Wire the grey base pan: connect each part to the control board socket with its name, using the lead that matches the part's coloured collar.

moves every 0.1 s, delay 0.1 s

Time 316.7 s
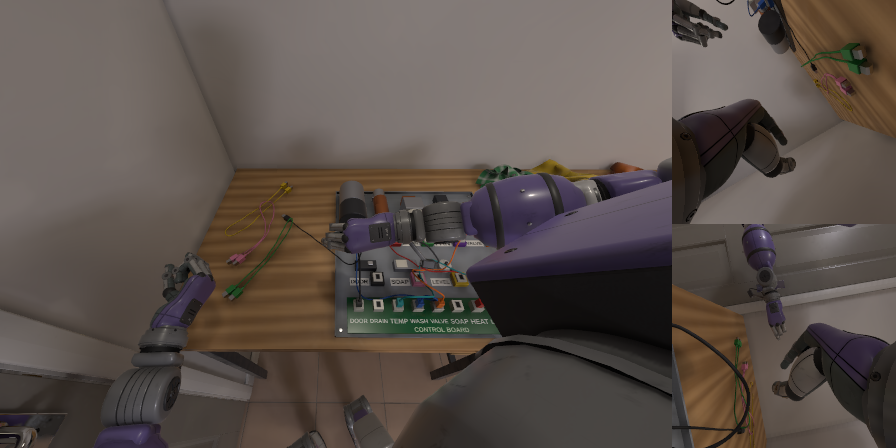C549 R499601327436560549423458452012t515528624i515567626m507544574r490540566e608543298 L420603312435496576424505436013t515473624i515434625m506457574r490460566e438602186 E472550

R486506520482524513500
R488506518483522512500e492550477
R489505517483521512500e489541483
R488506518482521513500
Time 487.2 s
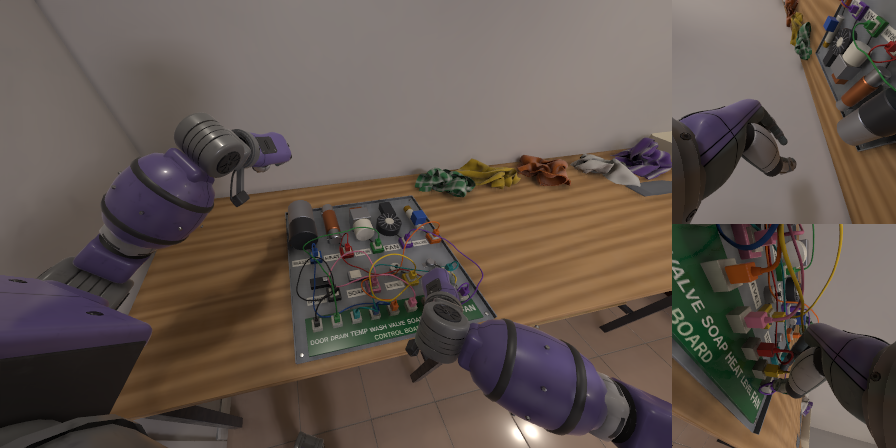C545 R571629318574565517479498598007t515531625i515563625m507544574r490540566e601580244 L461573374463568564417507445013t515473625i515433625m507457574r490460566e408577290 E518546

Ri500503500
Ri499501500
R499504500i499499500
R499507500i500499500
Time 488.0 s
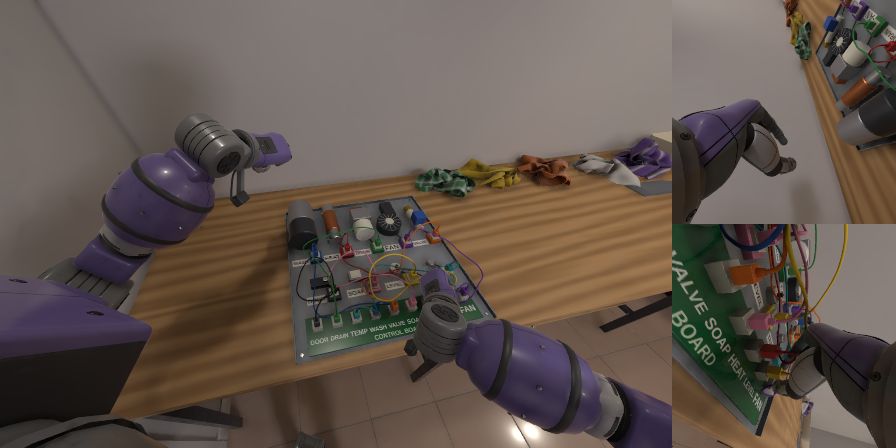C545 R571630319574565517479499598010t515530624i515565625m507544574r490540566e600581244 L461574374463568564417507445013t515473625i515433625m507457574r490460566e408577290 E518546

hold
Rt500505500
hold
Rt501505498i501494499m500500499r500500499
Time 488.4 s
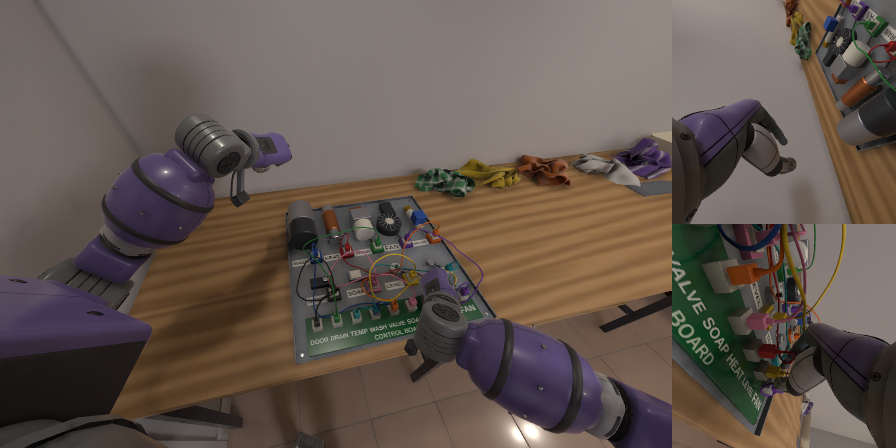C545 R571630319574565517479499598005t515535625i515566625m507544574r490540566e600580244 L461574374463568564417507445013t515473625i515433625m507457574r490460566e408577290 E518546

Rt500501500i500499500m500499500r500501500
Rt500501500i500496500
Rt500503499i500497499
Rt501510497i501490497m500500497r500500497
Rt501511496i502489497m500500497
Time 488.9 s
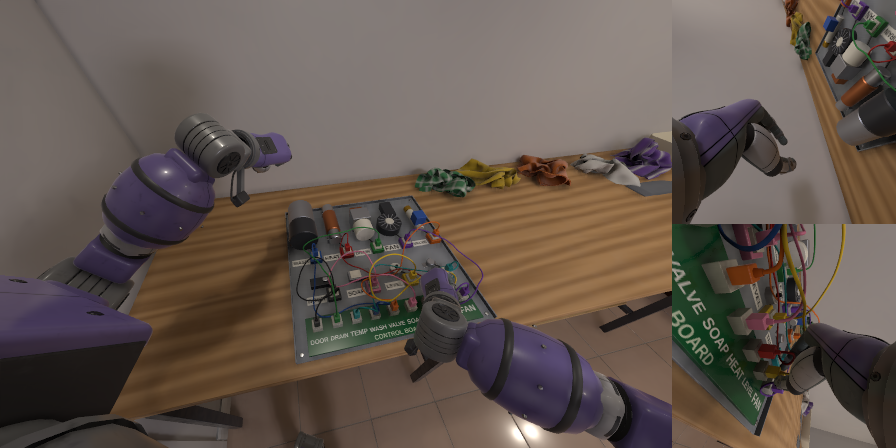C545 R571630319574565517479499598001t515537624i515563625m507543574r490541566e600580244 L461574374463568564417507445013t515473625i515433625m507457574r490460566e408577290 E518546

R500503498t501507498i501493498m500500497r500500497
R500507497t501504499i501496499m500500497r500500497
R500511496t502503499i501496499m500500497
R500513496i501496499m500500497r500501497
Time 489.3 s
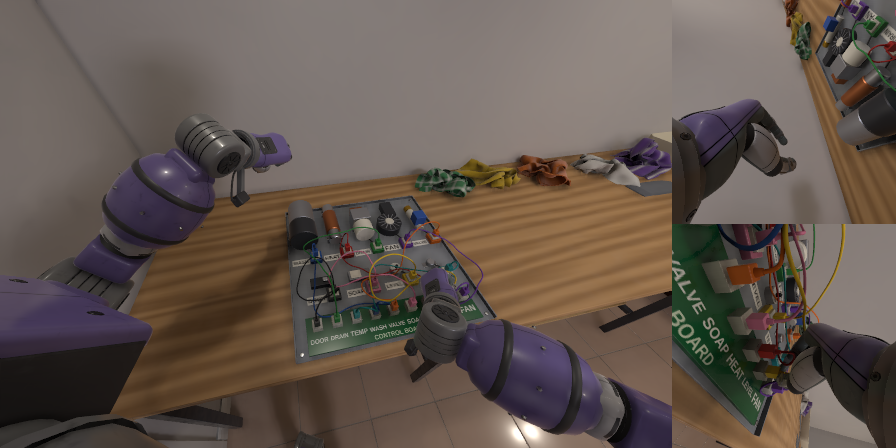C545 R571630319574564518479497598000t513541623i515562624m507543570r490541562e600581244 L461574374463568564417507445013t515473625i515433625m507457574r490460566e408577290 E518546

R500515495t503502500r500501499
R501515495t505503500i501492498
R502514495t508503500i501490498r500500501
R503512496t510504500i502488497
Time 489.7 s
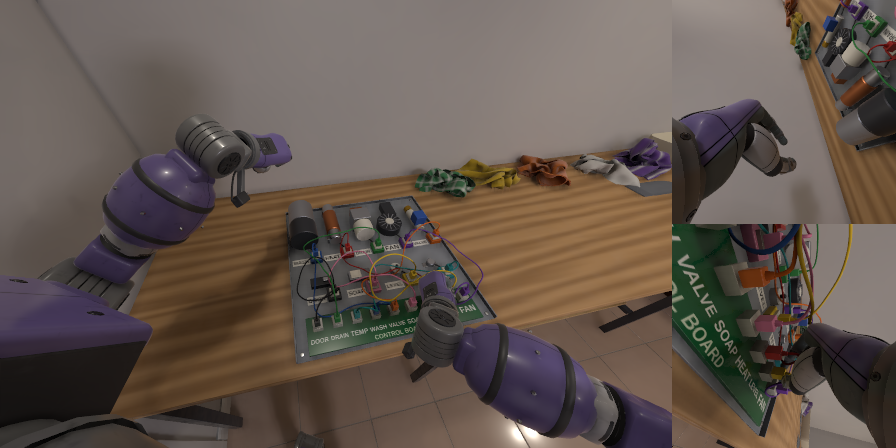C545 R570632318574564518478497598000t505543621i515565625m507543568r490542560e600582244 L461574374463568564417507445013t515473625i515433625m507457574r490460566e409577290 E518546

Rt511505500
Ri502485496m500501500r500500499
Rt512506499m500501499
R502505500t512507499i503483495e501498503
R501500502t512508498m500500498r500500498
R500499503t511504500i502486496m499500500r500500499
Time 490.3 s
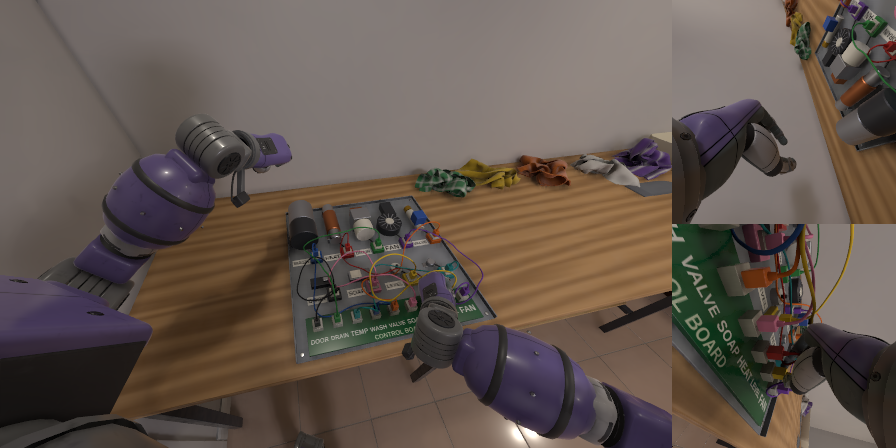C545 R570632318575564518479497598000t504544621i515565626m507544567r490542560e600582244 L461574374463568564417506445013t515473625i515433625m507457574r490460566e408577290 E518546

Rt510495501i501494498m499500502r500499503
Rt508487503i499502500m500501505r500498506
Rt508486502i499504500m500500505r500499506
Rt509486502m500501504r500500504
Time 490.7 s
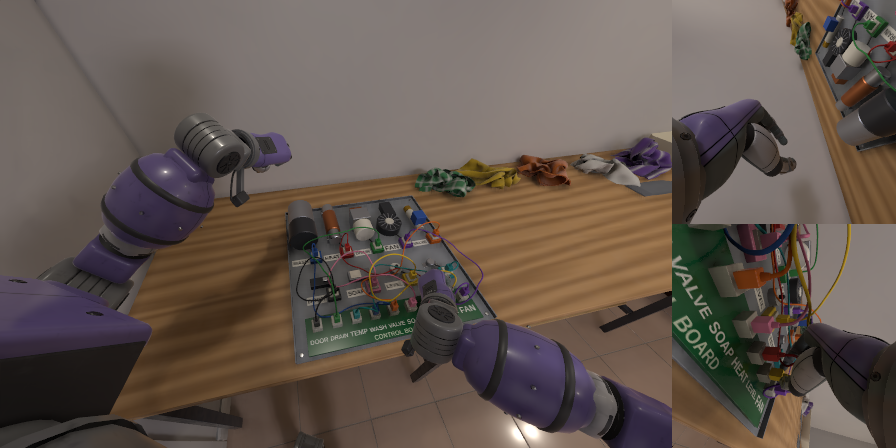C545 R570631319574564517479498598000t508538622i516563625m506544568r490540562e600581245 L461574374463568564417507445013t515473625i515433625m507457574r490460566e408577290 E518546

Rt503494501m500500502
Rt500499500m500500502
hold
R500501502500501500500
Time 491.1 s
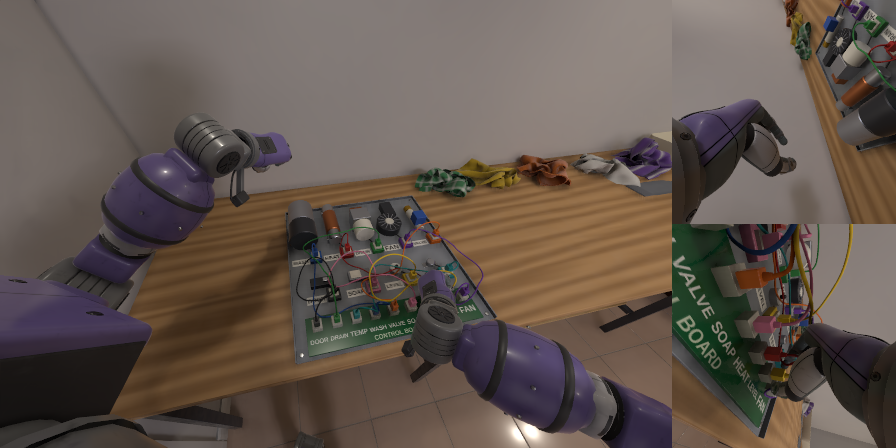C545 R570632319574565517479498598014t516526624i515567625m506544573r490540566e599581245 L461574374463568564417507445013t515473625i515433625m507457574r490460566e408577290 E518546

R500502504500502500500i500499500m500499501
R500502504
hold
hold
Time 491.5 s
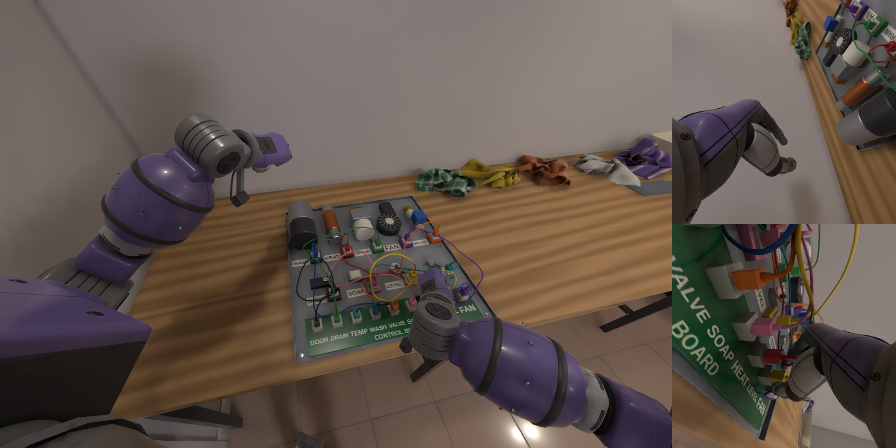C545 R570632320574565516480498598013t515527624i515566625m507543574r490540566e598582246 L461574374463568564417507445013t515473625i515433625m507457574r490460566e408577290 E518546

Rm500501501
hold
Rm499501501
hold
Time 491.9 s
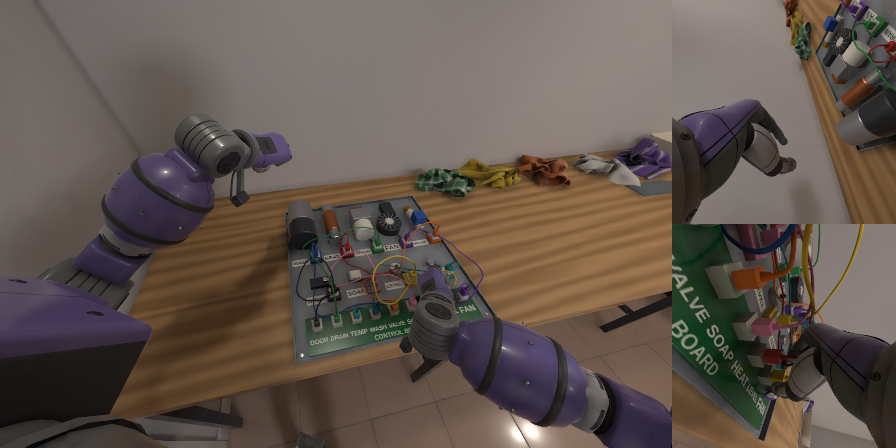C545 R570632320574565516480498598013t515527624i515566625m507544574r490540566e598582246 L461574374463568564417507445013t515473625i515433625m507457574r490460566e408577290 E518546

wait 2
Rt500504500i500496500
hold
Rt500504500i500495500
Rt500504500i501495500
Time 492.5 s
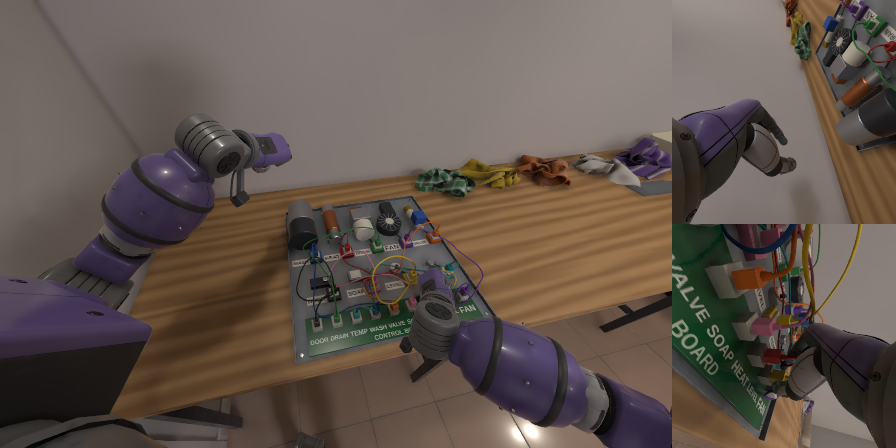C545 R570632320574565516480498598009t515530624i515564625m506544575r490540566e598582246 L461574374463568564417507445013t515473625i515433625m507457574r490460566e408577290 E518546

Ri501495500
Rt500499500i501495500
Rt500501500i500499500
Rt500506498i500494498m501500499
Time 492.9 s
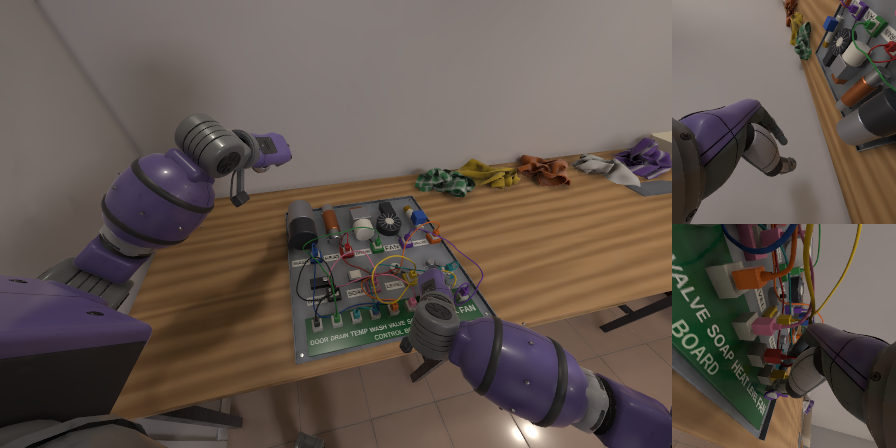C545 R570632320574565516480498598006t515530625i516559626m506544575r490540566e598582246 L461574374463568564417507445013t515473625i515433625m507457574r490460566e408577290 E518546

Rt501511497i501490496m501500497r500500497
Rt501513497i502488496
Rm500500497r500500497
Rt501512497m500500497r500500497
R500499500m500500497
R500498500t501512496i502488496m500500497r500500497
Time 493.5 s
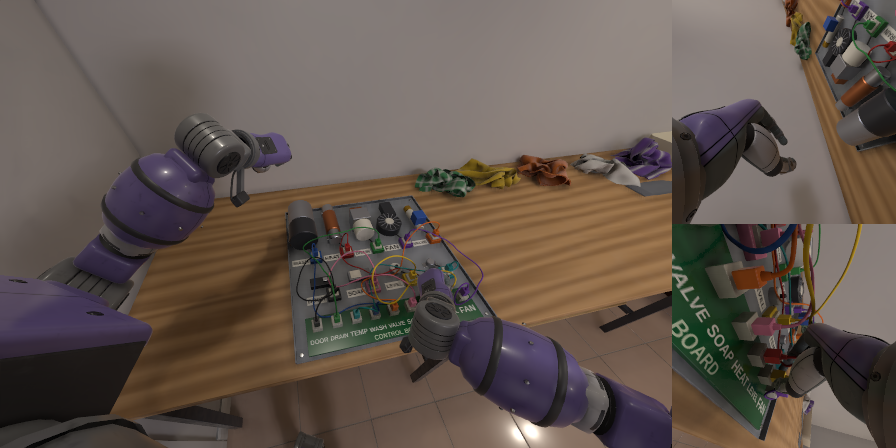C545 R570632320574565516480498598004t515532624i516558625m506544571r490540562e598582246 L461574374463568564417506445013t515473625i515433625m507457574r490460566e408577290 E518546

hold
Rm500500497r500501497
hold
hold
R500500500m500500497r500501498
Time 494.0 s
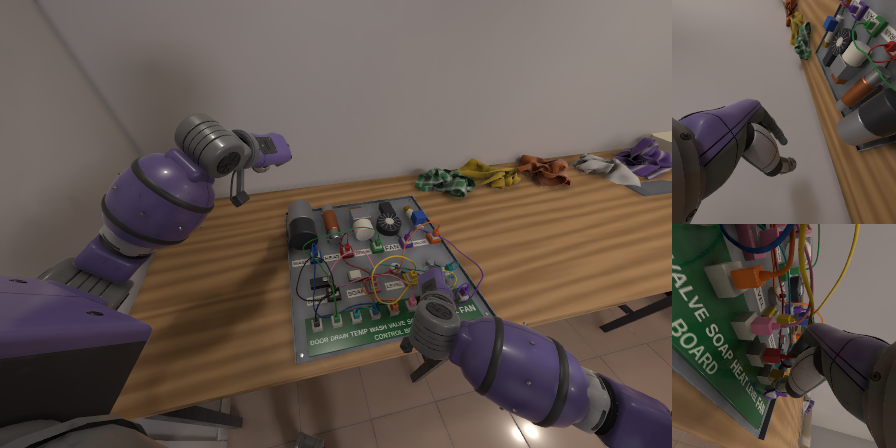C545 R570632320574565516480498598004t516532624i517558626m507544567r490541558e599582246 L461574374463568564417506445013t515473625i515433625m507457574r490460566e408577290 E518546

R500501500m500500498
R500502499t500508498i501493498m500499500r500500501
Rt499501499i499502499m500498504r500499505
Rt499496500i498507500m500498506r500497507
R500501500t499495500i498508500m500500508r500498507
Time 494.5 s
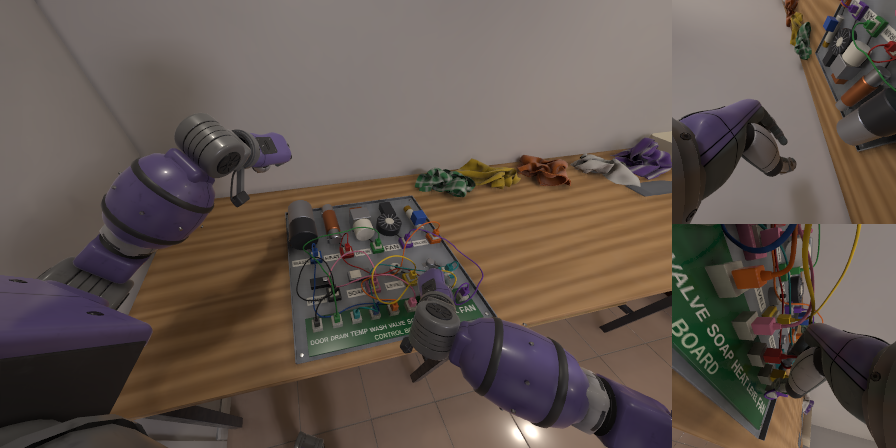C545 R570632320574565516480498598005t515532624i516560625m507543568r490541560e599582246 L461574374463568564417506445013t515473625i515433625m507457574r490460566e408577290 E518546

Rt500495500i499507500r500500505
Rt500497500i500503500m499502505r500501503
Rt500499500
Ri500499500m499500500
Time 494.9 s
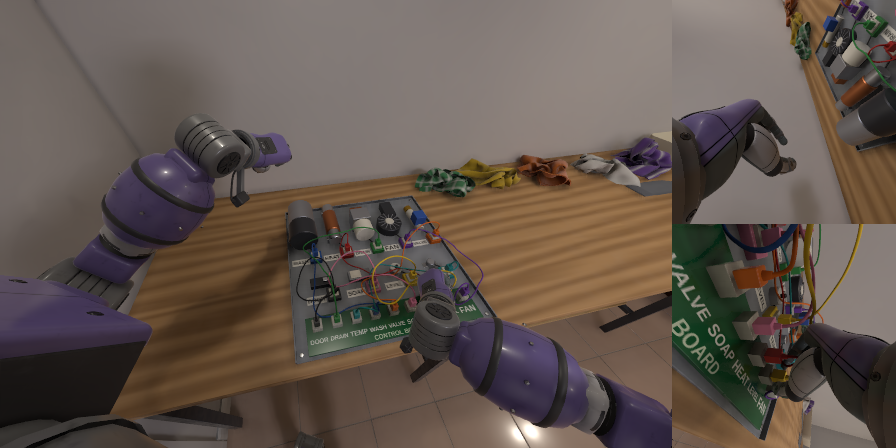C545 R570632320574565516480498598013t515527624i515567625m506544575r490540566e599582245 L461574374463568564417506445013t515473625i515433625m507457574r490460566e408577290 E518546

Rm500500499
R499498500
R496495499
R493490498
R488481497
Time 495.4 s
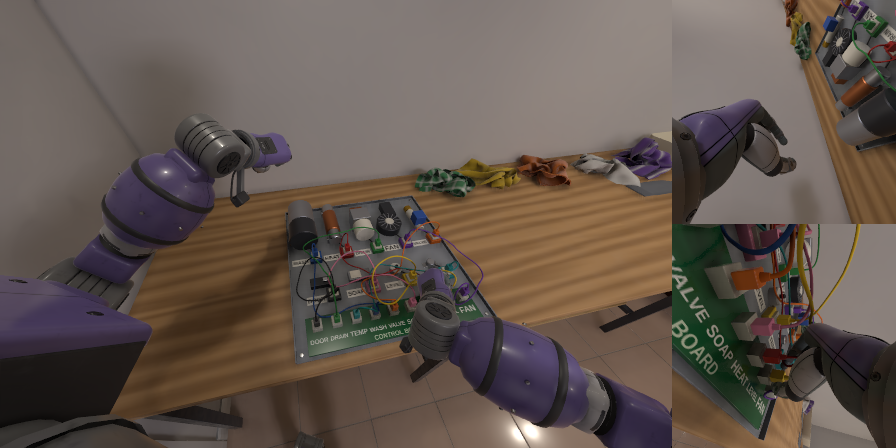C545 R569631320574565516480498598013t515527624i515566625m506544575r490540566e598582246 L461574374463568564417506445013t515473625i515433625m507457574r490460566e408577290 E518546

R484473497
R487465497e499494512
R493459497e503489511
R505454496e510484506
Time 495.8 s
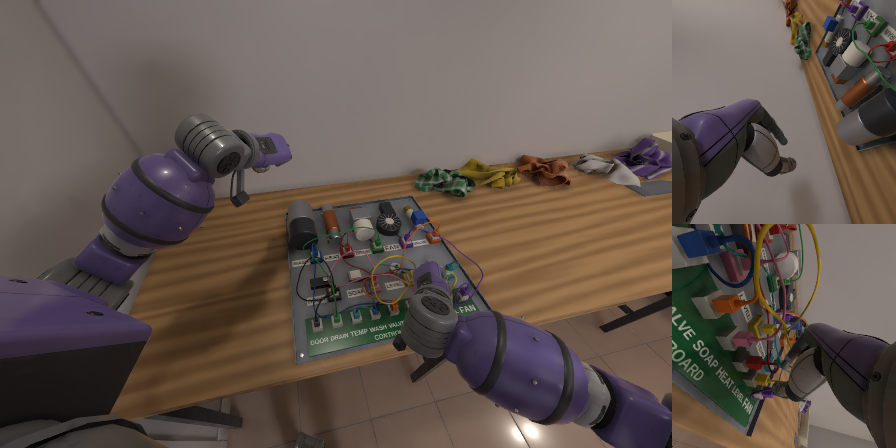C545 R564621318574565516480498598013t515527624i515566625m506544574r490540566e598581249 L461574374463568564417506445013t515473625i515433625m507457574r490460566e408577290 E518546

R515453494e516480500
R528458493e524476491
R537464493e528473481
R538476493e526475475
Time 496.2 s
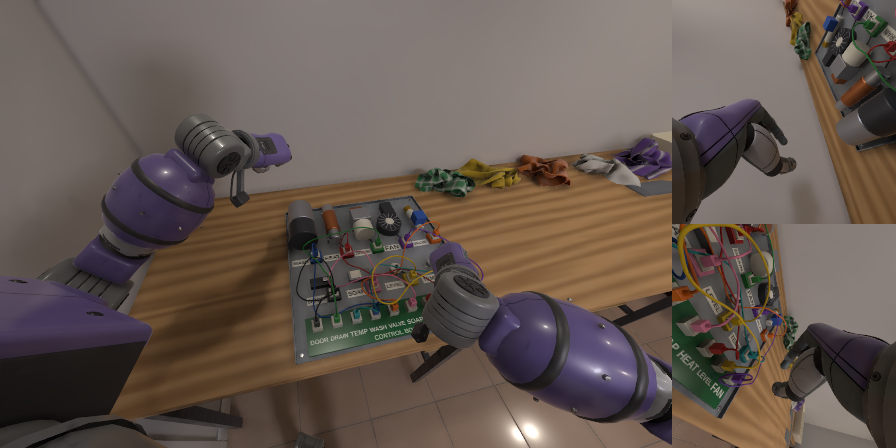C545 R570602316574565516480498598013t515527624i515566625m506544574r490540566e605572248 L461574374463568564417506445013t515473625i515433625m507457574r490460566e408577290 E518546

R536483494e523477474
R530491495
R521496497
R511498498
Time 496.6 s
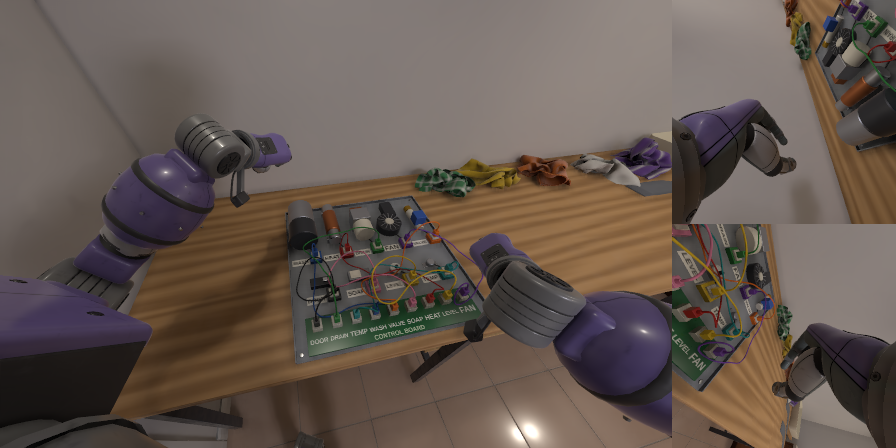C545 R584594313574565516480499598013t515527624i515566625m506544574r490540566e614563238 L461574374463568563417506445013t515473625i515433625m507457574r490460566e408577290 E518546

hold
R500500500
hold
hold
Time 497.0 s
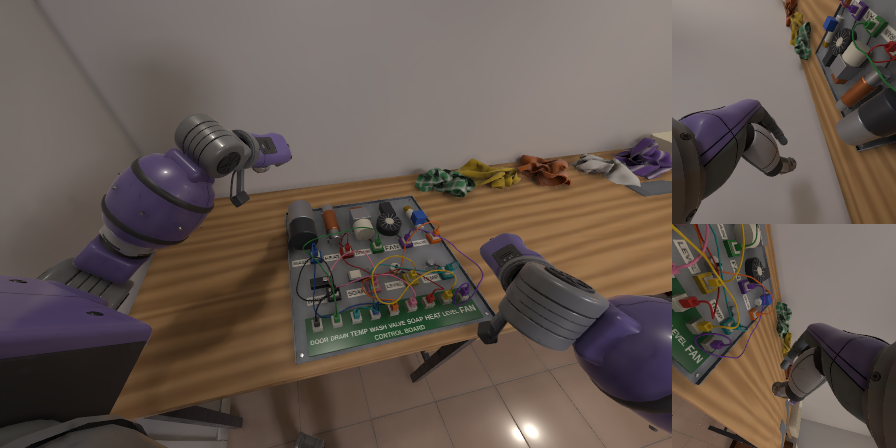C545 R587594313574565516480498598013t515527624i515566625m506544574r490540566e616562235 L461574374463568564417506445013t515473625i515433625m507457574r490460566e408577290 E518546

hold
hold
hold
hold
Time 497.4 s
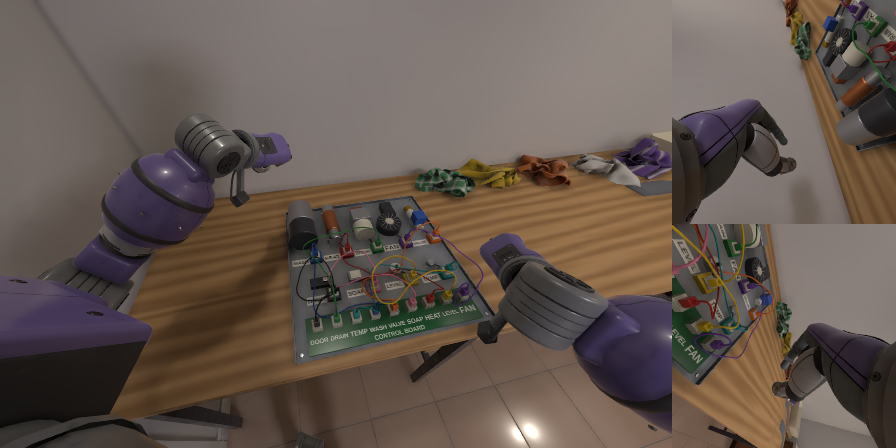C545 R587594313574565516480498598013t515527624i515566625m506544574r490540566e616562236 L461574374463568564417506445013t515473625i515433625m507457574r490460566e408577290 E518546

hold
hold
hold
hold
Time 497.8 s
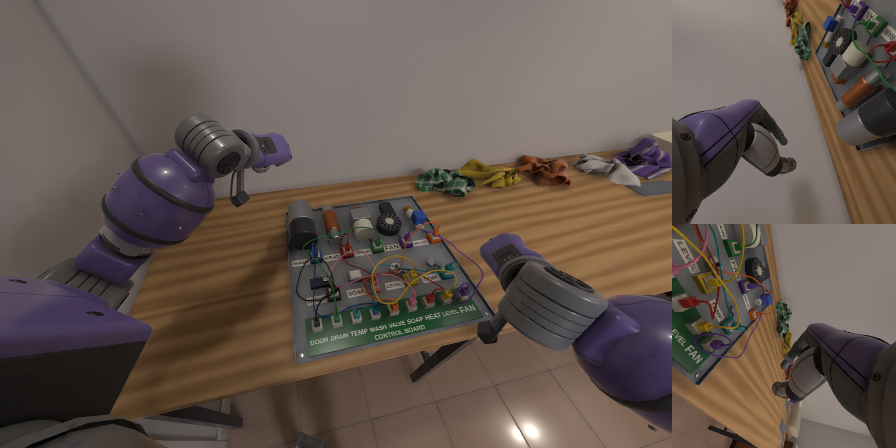C545 R587594313574565516480498598013t515527624i515566625m506544574r490540566e616562236 L461574374463568564417506445013t515473625i515433625m507457574r490460566e408577290 E518546

done
